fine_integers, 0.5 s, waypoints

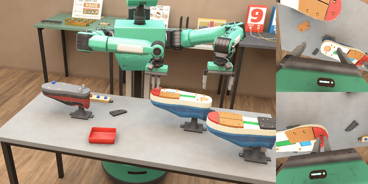R 536 77 225, 1 0 -100, -24 -97 0, 13. L 663 361 289, 0 0 -100, -10 -99 0, 110. Base. Camera 1942 -64 907, -89 3 -45, 2 100 2
53615,7671,22521,31157,-3860,99,1253,66262,36085,28884,-31337,1581,72,11000,0,0,0

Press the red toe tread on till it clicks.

53598,7688,20863,31155,-3851,98,1253,66274,36059,28886,-31325,1579,76,11000,8,2,-1
